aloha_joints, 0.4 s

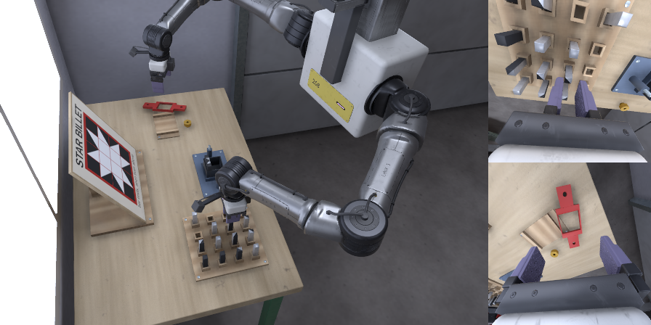R joints 112 72 -125 104 93 -75 67, 465 -451 139, 0 0 -100, -60 -80 0, 94. L joints 80 36 -91 102 81 -85 52, 513 147 97, 0 0 -100, -25 -97 0, 23. Torso joints 341. Camera 862 683 1034, -38 -55 -75, -86 51 7
[1.394, 0.635, -1.583, 1.785, 1.412, -1.486, 0.901, 0.25, 1.956, 1.257, -2.180, 1.823, 1.624, -1.308, 1.168, 1.00, 0.341]

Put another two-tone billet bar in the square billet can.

[1.381, 0.637, -1.589, 1.777, 1.397, -1.475, 0.894, 0.25, 1.957, 1.257, -2.181, 1.824, 1.624, -1.308, 1.168, 1.00, 0.341]
